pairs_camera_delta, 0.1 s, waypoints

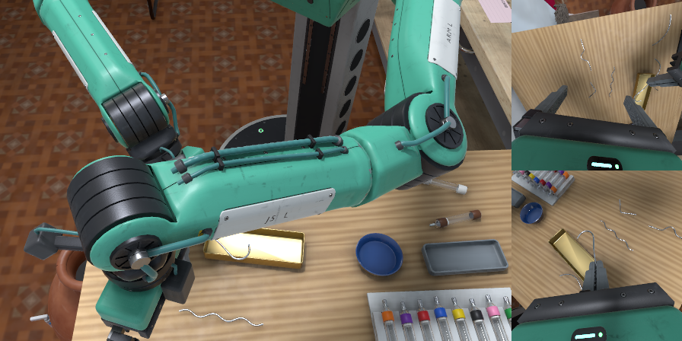R -82 91 730, 40 80 44, -68 58 -44, 2. L -110 159 540, 0 60 80, 28 -77 58, 110. Camera 1592, 1 -60 -80

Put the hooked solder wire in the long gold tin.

R: position x=+27 y=-2 z=+11 rotation rx=-0.2 ry=-10.2 rz=-13.8 grip=-2 | L: position x=+0 y=+0 z=+1 rotation rx=+0.3 ry=+0.1 rz=+0.0
